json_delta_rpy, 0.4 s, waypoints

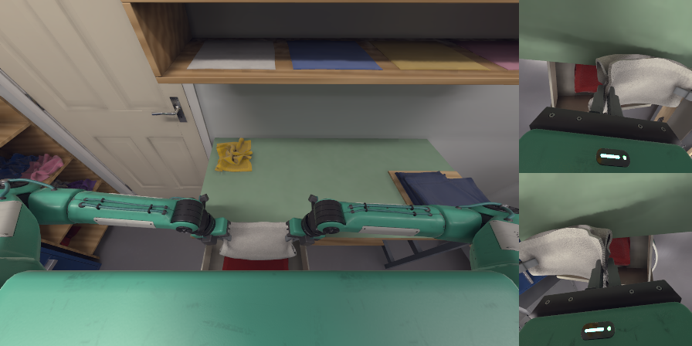R 324 -110 896, 1 36 -93, -1 -93 -36, 9. L 326 118 895, 0 -36 -93, 0 -93 36, 8. Base. Head 0 52. Camera 129 0 1527, 61 0 -79, 0 -100 0

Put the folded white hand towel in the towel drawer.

{"right": {"position": {"x": -49.3, "y": 9.8, "z": -35.1}, "rotation": {"roll": -1.9, "pitch": 0.1, "yaw": 0.1}, "grip": 0.04}, "left": {"position": {"x": -50.1, "y": 9.1, "z": -35.4}, "rotation": {"roll": 1.8, "pitch": 0.1, "yaw": 0.0}, "grip": 0.04}, "base": {"forward": 0.0, "left": 0.1, "turn_left": 0.0}}
